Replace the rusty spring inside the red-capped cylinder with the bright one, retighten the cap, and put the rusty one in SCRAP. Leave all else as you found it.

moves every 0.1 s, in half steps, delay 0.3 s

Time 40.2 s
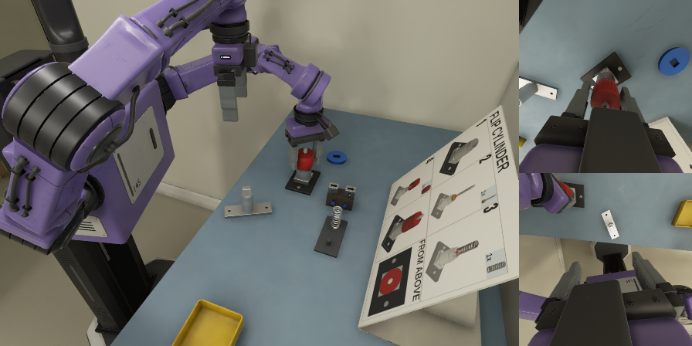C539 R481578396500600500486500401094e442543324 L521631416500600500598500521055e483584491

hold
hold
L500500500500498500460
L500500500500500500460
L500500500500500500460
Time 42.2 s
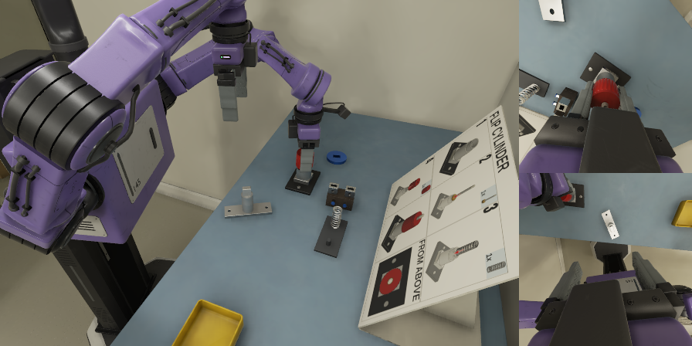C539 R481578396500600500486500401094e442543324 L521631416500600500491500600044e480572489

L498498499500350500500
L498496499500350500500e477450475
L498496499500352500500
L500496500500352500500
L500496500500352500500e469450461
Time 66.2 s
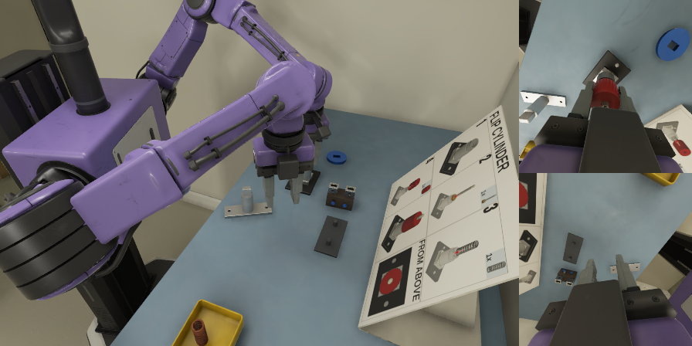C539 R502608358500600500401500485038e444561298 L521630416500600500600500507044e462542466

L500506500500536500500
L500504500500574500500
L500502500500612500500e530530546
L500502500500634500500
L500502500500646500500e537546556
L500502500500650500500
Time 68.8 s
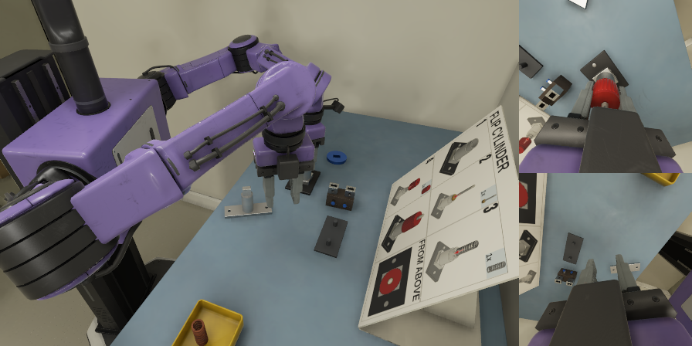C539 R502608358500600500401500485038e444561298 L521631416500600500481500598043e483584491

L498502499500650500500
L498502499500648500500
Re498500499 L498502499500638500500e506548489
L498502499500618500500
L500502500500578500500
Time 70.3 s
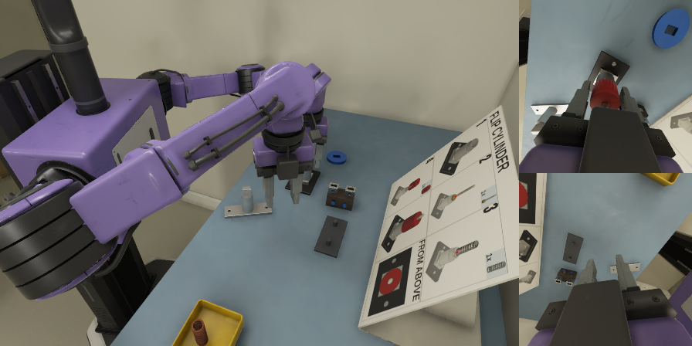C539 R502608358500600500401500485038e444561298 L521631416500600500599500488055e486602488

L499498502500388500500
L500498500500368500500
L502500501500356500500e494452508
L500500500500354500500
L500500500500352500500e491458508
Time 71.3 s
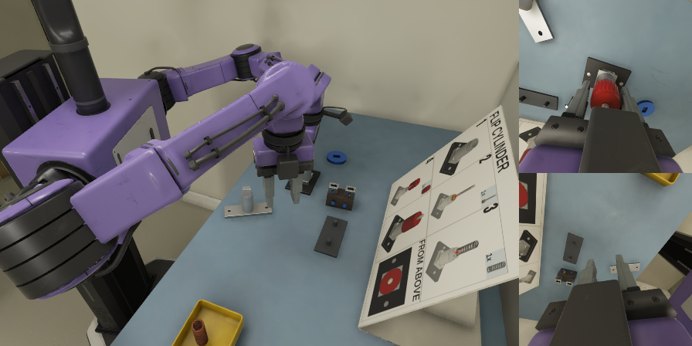C539 R502608358500600500401500485038e444561298 L521631416500600500519500598055e484588491

L500500500500352500500
L500498500500352500500e486454495
L500500500500354500500
L500498500500354500500e485454491
L499500502500354500500
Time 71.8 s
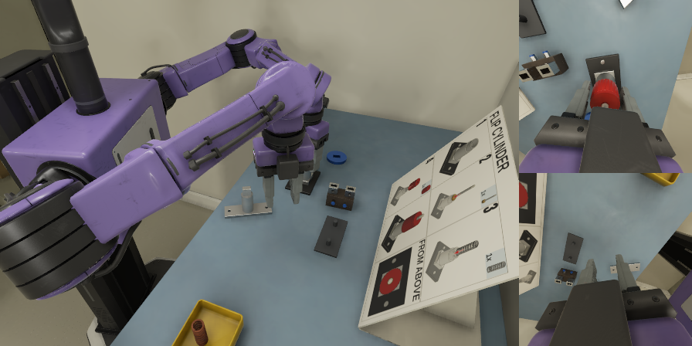C539 R502608358500600500401500485038e444561298 L521631416500600500421500561055e482578491

L499498502500354500500e482454484
L500498500500354500500
L500498500500352500500e480454477
L500498500500352500500
L500500500500352500500e478454473
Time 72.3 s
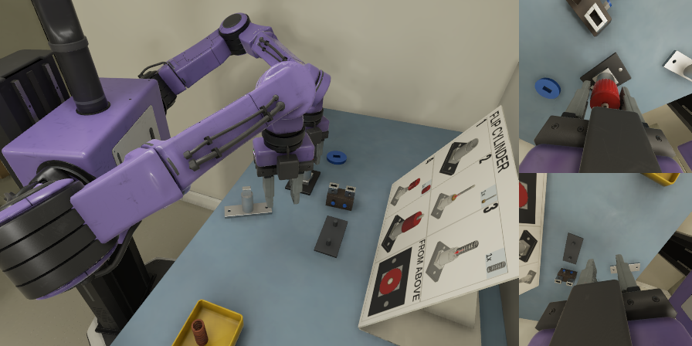C539 R502608358500600500401500485038e444561298 L521631416500600500410500456055e478567488

L500500500500354500500
L500500500500354500500e474454465
L500498500500354500500
L500498500500354500500e469454458
L500498500500354500500
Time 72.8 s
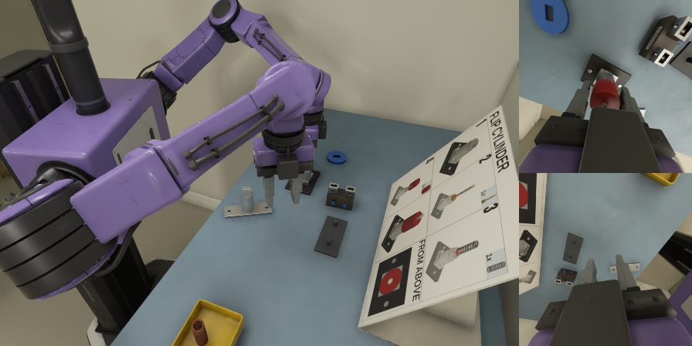C539 R502608358500600500401500485038e444561298 L521631416500600500500500400055e473556482

L500500500498356499500e468460453
L500500500498366499500
L500498500500384500500
L500498500500424500500
L500498500500462500500
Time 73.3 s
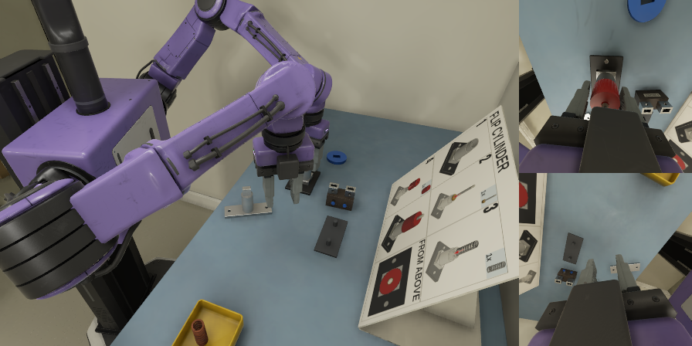C539 R502608358500600500401500485038e444561298 L521631416500600500589500455055e466546472

hold
hold
hold
L500500500500500500460
L500500500500500500460
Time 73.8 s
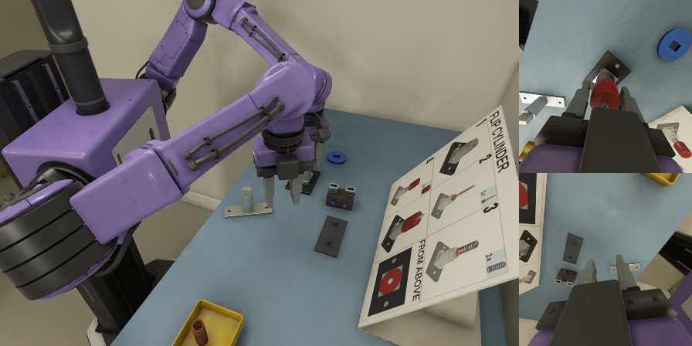C539 R502608358500600500401500485038e444561298 L521631416500600500600500508055e462542466

L500500500500500500460
L500500500500500500490
L500500500500506500490e505504509
L500500500500538500490e513512523
L500500500500576500500
L500502500500614500500e527530546
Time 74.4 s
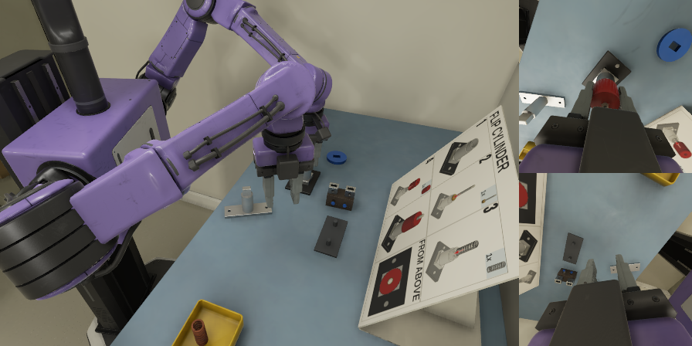C539 R502608358500600500401500485038e444561298 L521631416500600500600500508044e462542466

L500502500500634500500
L500502500500644500500e536544555
L500502500500648500500
L500502500500648500500e533550548
L500502500500648500500
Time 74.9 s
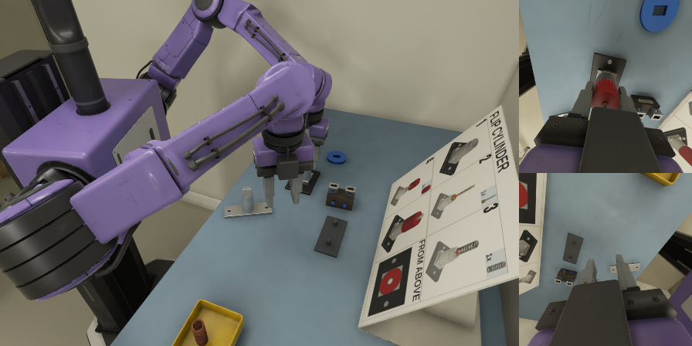C539 R502608358500600500401500484038e443561298 L521631416500600500588500452044e466547473

L500502500500648500500e531554539
L500502500500648500500
L500502500500648500500e527554531
L500502500500648500500
L500502500500648500500e523554523
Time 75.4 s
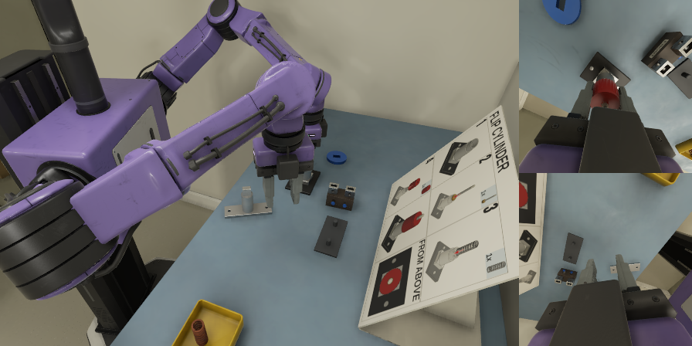C539 R502608358500600500401500485038e443561298 L521631416500600500496500400044e473557483

L500502500500648500500
L500502500500648500500e519554517
L500502500500650500500
L500502500500650500500e519554512
L500502500500650500500
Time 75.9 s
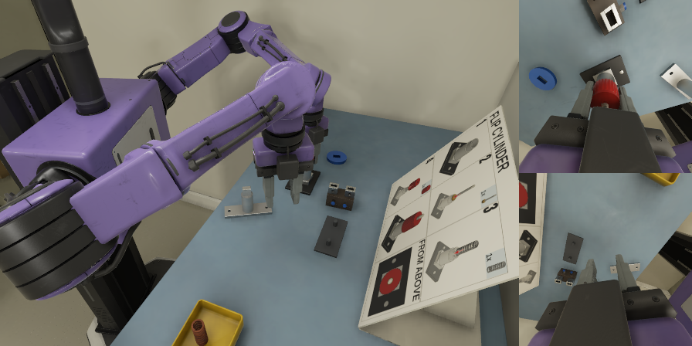C539 R502608358500600500401500485038e443561298 L521631416500600500408500460044e478568488

L500502500500648500500e515550507
L500502500500648500500
L500502500500648500500e513550503
L500502500500648500500
L500502500500648500500e510554503
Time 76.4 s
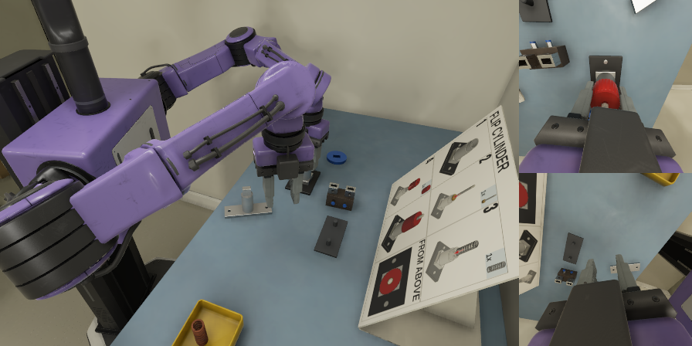C539 R502608358500600500401500485038e444561298 L521631416500600500424500565044e482578491

L500502500500648500500
L500502500500648500500e509550495
L500502500500650500500
L500502500500650500500e509552489
Re499494502 L500502500500648500500
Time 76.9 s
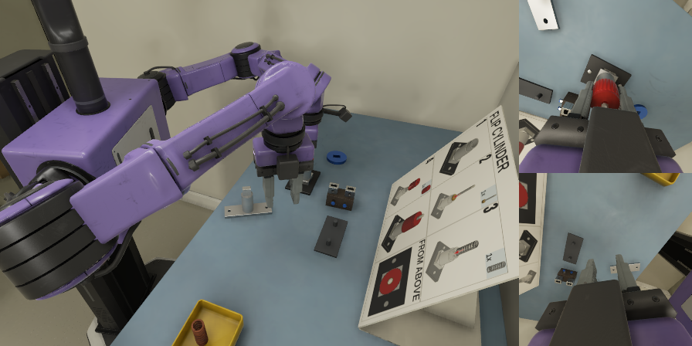C539 R502608358500600500401500485038e444561298 L521631416500600500525500597044e484589491

L500502500500636500500
L500502500500618500500e505540486
L500502500500578500500
hold
hold
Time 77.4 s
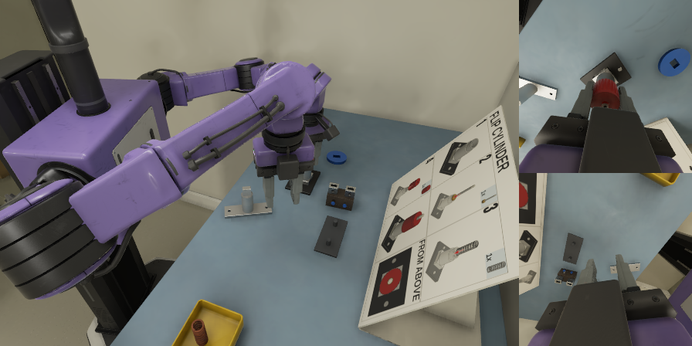C539 R502608358500600500401500485038e443560298 L521631416500600500598500521044e486599489

hold
hold
L500500500500498500511
L500500500500494500500
L500500500500492500500
L498500499500484500500
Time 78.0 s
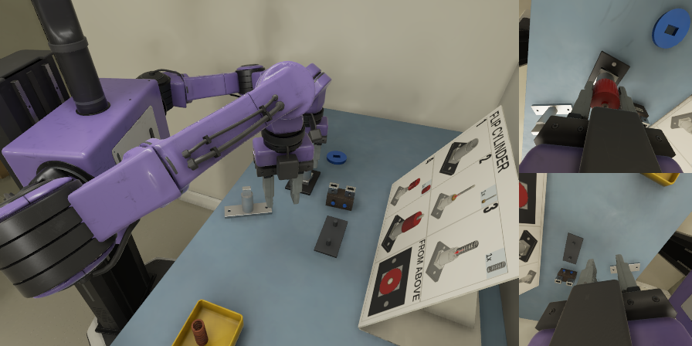C539 R502608358500600500401500485038e443560298 L521631416500600500599500487044e486602488

L498500499500456500500
L500500500500420500500e498476506
L500500500500388500500
L499500502500368500500
L499498502500358500500e494454508
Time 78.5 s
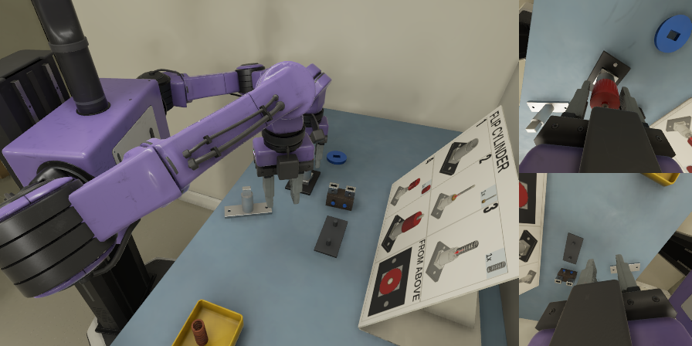C539 R502608358500600500401500485038e443560298 L521632416500600500600500498055e486601488

L500498500500354500500
L500498500498352499500e492458507
L500498500500352500500
L500500500500352500500e490452503
L500500500500354500500
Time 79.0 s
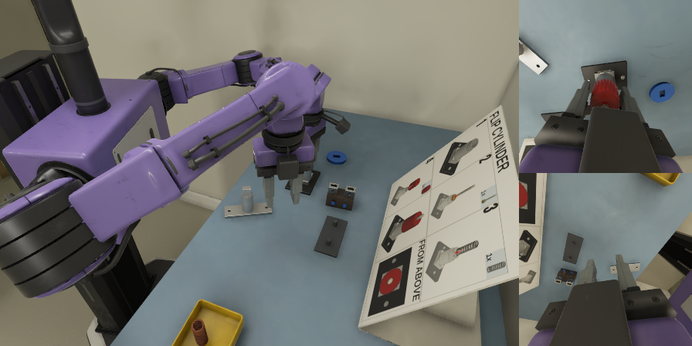C539 R502608358500600500401500484038e443561299 L521632416500600500560500580055e485592490

L500500500500354500500e488454499
L500498500500354500500e488458499
L500500500500354500500
L500498500500354500500e488456493
L500500500500354500500
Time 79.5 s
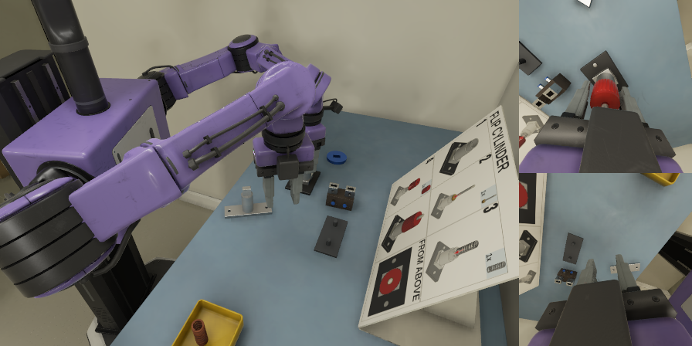C539 R502608358500600500401500485038e443560298 L521632416500600500454500589055e482581491

L498498499500352500500e486454489
L500500500500352500500
L499498502500352500500e482454484
L500500500500354500500
L500498500500354500500e480454480
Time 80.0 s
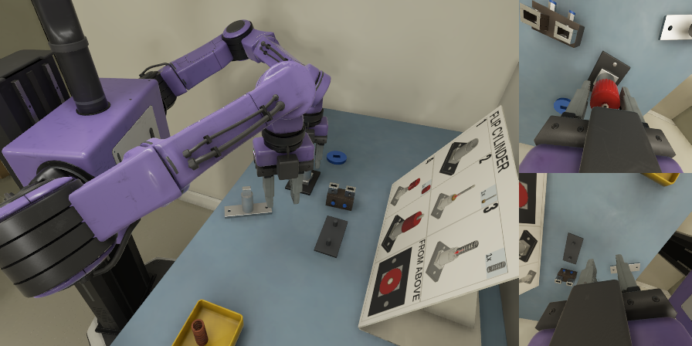C539 R502608358500600500401500485038e443560298 L521632416500600500400500499055e480572489

L500498500500354500500
L500498500500354500500
L500500500500354500500e473450469
L500500500500354500500
L500500500500352500500e474458465
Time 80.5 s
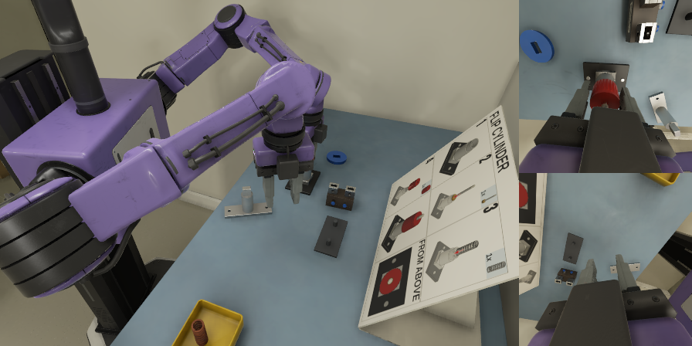C539 R502608358500600500401500485038e443560298 L521631416500600500457500410055e475561485

L500498500498352499500
L500498500498354499500
L500498500500356500500e467458452
L500500500500366500500
L500500500500384500500
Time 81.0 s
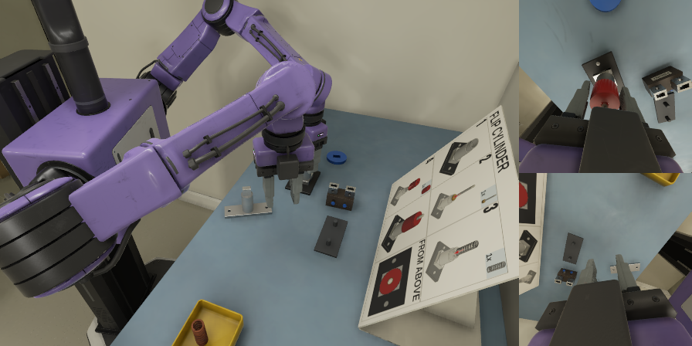C539 R502608358500600500401500485038e443560298 L521632416500600500562500421055e469550477

L500500500500424500500
L499498502500462500500
hold
hold
L500500500
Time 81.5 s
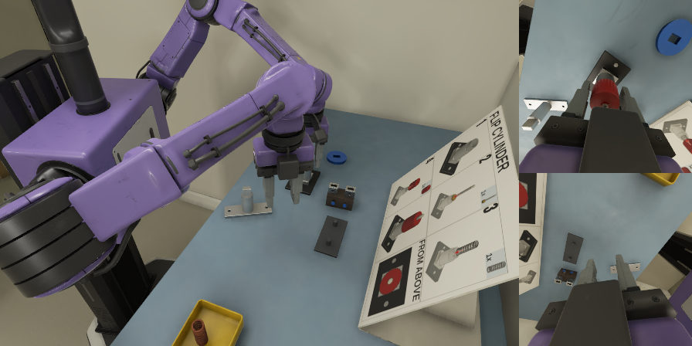C539 R502608358500600500401500485038e443560298 L521632416500600500600500503055e463543467

L500500500500502500460
L500500500500500500460
L500500500500500500460
L500500500500500500490
L500500500500506500490
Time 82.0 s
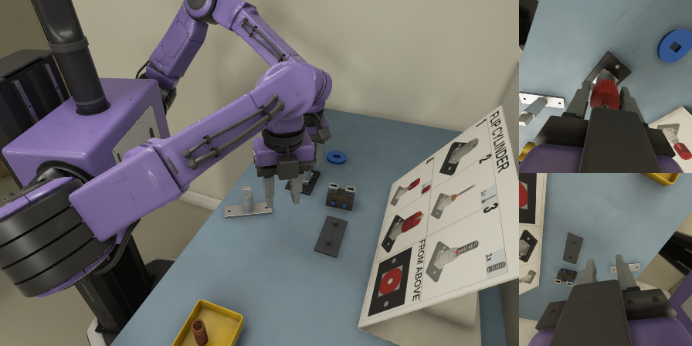C539 R502608358500600500401500484038e443560298 L521631416500600500600500508044e462542466

L500500500500538500490e511512521
L500500500500576500500
L500500500500614500500e529532550
L500500500500634500500
L498500499500644500500e536544555
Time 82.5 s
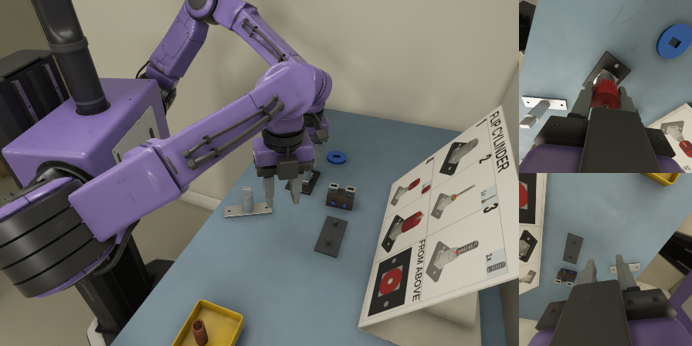C539 R502608358500600500401500485038e443560298 L521631416500600500600500496044e463543467

L498500499500646500500
L498500499499648502500e533550548
L498500499499648502500
L498500499499648502500e531554539
L498500499500648500500
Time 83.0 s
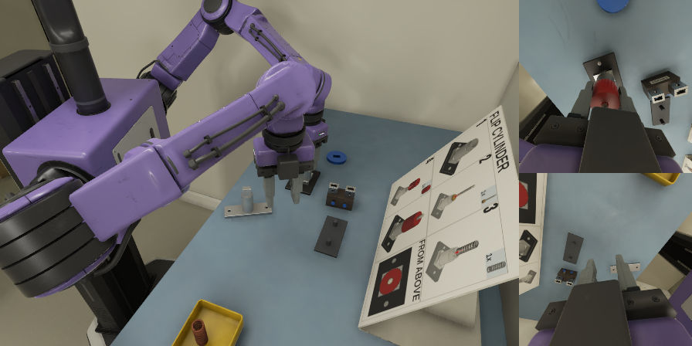C539 R502608358500600500401500485038e443560298 L521631416500600500550500413044e469551478

L497500500500648500500e527556531
L497500500500648500500
L499500502500648500500e523554523
L499500502500648500500
L499500502500648500500e521554516
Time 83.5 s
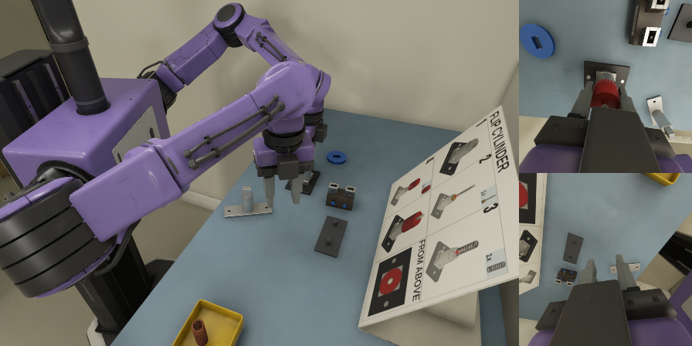C539 R502608358500600500401500485038e443560298 L521632416500600500444500417044e475561486

L499500502502648501500
L499500502500650500500
L499500502500650500500e515548507
L499500502500648500500
L499500502500648500500e515552504
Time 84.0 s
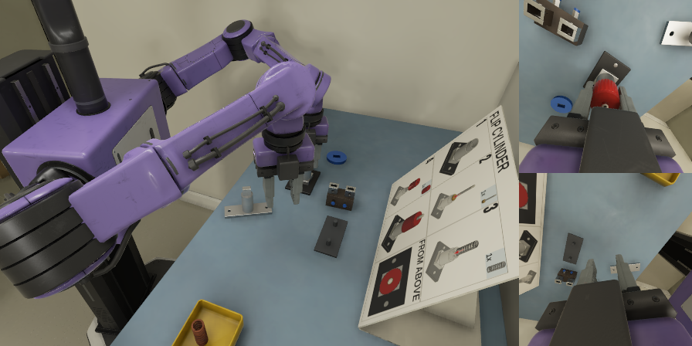C539 R502608358500600500401500485038e443560298 L521632416500600500401500515044e480573490

L500500500500648500500
L500500500500648500500e513550500
L502500501500648500500
L502500501500648500500e510550497
L500500500500648500500
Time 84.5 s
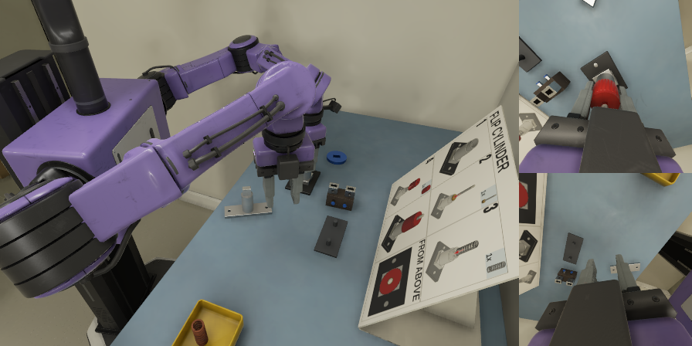C539 R502608358500600500401500484038e443560298 L521632416500600500470500596044e483583491

L500500500500648500500e509550492
L500500500500648500500
L500500500500648500500
Re500500500 L500500500500636500500e506548489
L500500500500618500500
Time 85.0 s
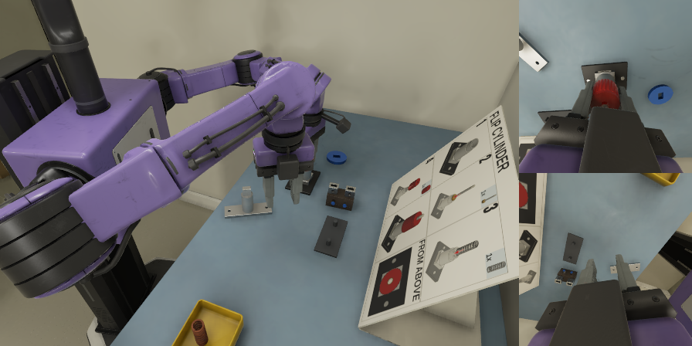C539 R502608358500600500401500485038e443560298 L521632416500600500573500569044e485593490

L500500500498578499500
hold
hold
L500500500500502500500
hold
